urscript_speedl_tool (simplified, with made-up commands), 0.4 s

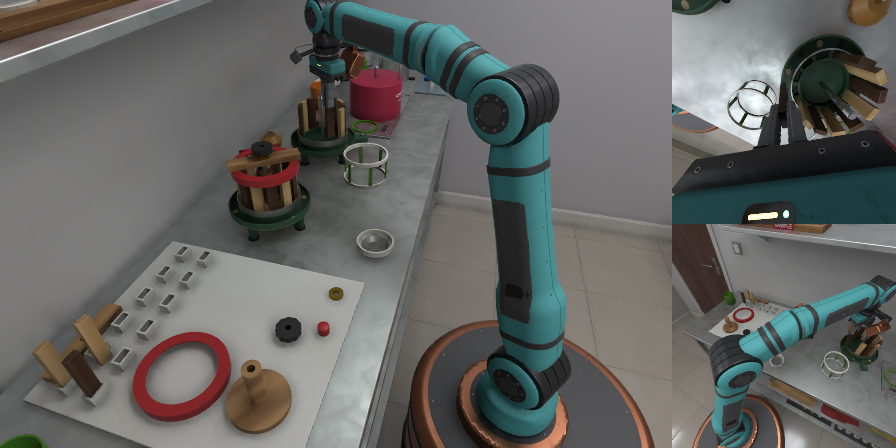R -32 464 1129, 0 100 0, -55 0 83, 10. Base. Camera 1499, -1 62 78, 100 2 0

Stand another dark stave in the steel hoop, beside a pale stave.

speedl(in_tool([-0.044, 0.039, 0.059, 0.01, 0.01, 0.04]), a=5)
rq_move(254)
set_base([0.000, 0.000, 0.000])
